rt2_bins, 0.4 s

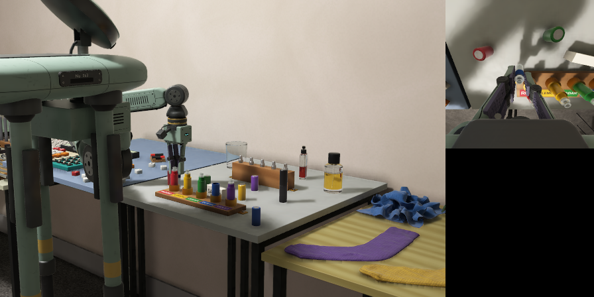R 558 26 77, 0 0 -100, -9 -100 0, 17. Base. Camera -848 -1199 512, 79 58 -19, 60 -80 0

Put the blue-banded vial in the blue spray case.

0 122 108 185 128 128 128 255 128 128 128
